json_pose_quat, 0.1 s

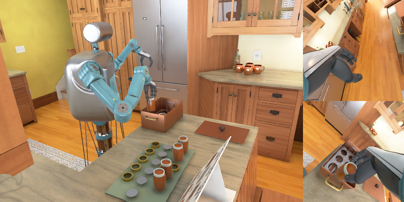R 363 -91 234, 0 0 -100, 53 85 0, 39, tips 15 18 125, 25 72 126, 5 72 125. L 326 474 322, 0 0 -100, -99 -15 0, 44, tips 15 -18 124, 24 -76 125, 6 -76 126. Base. Camera 408 -1462 735, -3 93 -36, 100 1 -5
{"right": {"position": [0.363, -0.091, 0.234], "rotation": [0.002, -0.277, -0.961, 0.001], "gripper": 0.039, "thumb": [0.015, 0.018, 0.125], "index": [0.025, 0.072, 0.126], "middle": [0.005, 0.072, 0.125]}, "left": {"position": [0.326, 0.474, 0.322], "rotation": [0.000, -0.757, 0.653, 0.001], "gripper": 0.044, "thumb": [0.015, -0.018, 0.124], "index": [0.024, -0.076, 0.125], "middle": [0.006, -0.076, 0.126]}, "base": [0.000, 0.000, 0.000]}

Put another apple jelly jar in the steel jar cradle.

{"right": {"position": [0.364, -0.044, 0.238], "rotation": [0.000, -0.316, -0.949, 0.001], "gripper": 0.025, "thumb": [0.018, 0.052, 0.114], "index": [0.022, 0.056, 0.121], "middle": [0.006, 0.056, 0.119]}, "left": {"position": [0.326, 0.474, 0.323], "rotation": [0.000, -0.756, 0.654, 0.000], "thumb": [0.015, -0.017, 0.124]}}
